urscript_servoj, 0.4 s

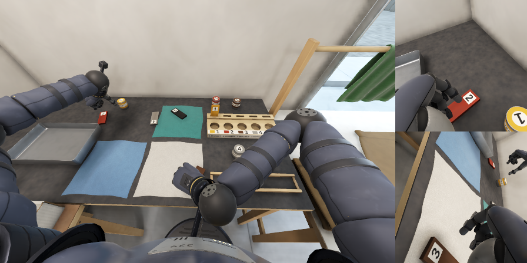R joints 81 9 -106 142 -153 91 -122, 290 47 921, 40 -15 -91, 36 93 1, 38, tips 15 10 125, 16 83 126, 6 44 74, -10 40 66, -22 39 59. L joints 88 60 -96 79 49 -82 128, 632 523 963, 39 1 -92, 7 -100 2, 41, tips 16 -8 125, 15 -85 125, 6 -43 74, -10 -40 66, -21 -39 60. Torso joints 684. Base. Head 5 50. Camera 127 7 1392, 64 6 -76, 9 -100 0
servoj([1.4114, 0.1601, -1.8465, 2.4864, -2.6694, 1.5944, -2.1253]) # right
rq_move(153) # right
set_thumb([0.015, 0.010, 0.125]) # right
set_index([0.016, 0.083, 0.126]) # right
set_middle([0.006, 0.044, 0.074]) # right
set_ring([-0.010, 0.040, 0.066]) # right
set_little([-0.022, 0.039, 0.059]) # right
servoj([1.5443, 1.0404, -1.6724, 1.3829, 0.8478, -1.4298, 2.2255]) # left
rq_move(146) # left
set_thumb([0.016, -0.008, 0.125]) # left
set_index([0.015, -0.085, 0.125]) # left
set_middle([0.006, -0.043, 0.074]) # left
set_ring([-0.010, -0.040, 0.066]) # left
set_little([-0.021, -0.039, 0.060]) # left
set_torso([0.684])
set_base([0.000, 0.000, 0.0000])
set_head([0.0862, 0.8711])

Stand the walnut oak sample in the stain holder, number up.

set_index([0.015, 0.083, 0.126]) # right
set_middle([0.006, 0.044, 0.075]) # right
set_ring([-0.010, 0.040, 0.067]) # right
set_little([-0.021, 0.039, 0.059]) # right
servoj([1.4684, 0.8853, -1.6547, 0.9732, 0.8946, -1.4198, 2.1830]) # left
rq_move(147) # left
set_head([0.0880, 0.8716])
